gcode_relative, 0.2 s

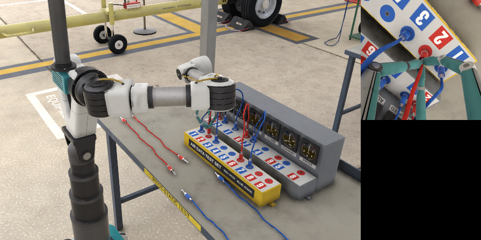R 561 -117 130, 17 -4 -98, -24 97 -8, 0, tips 0 -3 198, 9 5 199, -5 3 200. Base. Camera -408 -1311 1020, 49 72 -49, 83 -56 1

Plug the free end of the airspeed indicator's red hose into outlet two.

G91 G1 X-1.0 Y-0.1 Z-11.3 A0.0 B0.0 C0.0 S0.0
M100 (thumb) 0.0 -3.6 1.6
M100 (index) 4.6 2.5 2.1
M100 (middle) -4.1 2.5 2.1
M100 (base) 0.3 -0.1 0.0
